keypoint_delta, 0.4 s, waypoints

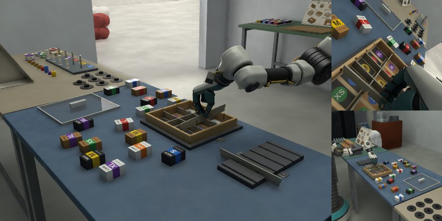R 120 430 1028, 3 100 6, -73 -2 69, 0, tips 16 41 123, 21 56 124, 5 53 122, -10 40 66, -22 39 60. Base. Camera 499, -1 38 93, 100 2 0

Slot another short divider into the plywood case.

R500518498t501512495i500495498m500495498r500500500l501500500 B500500500
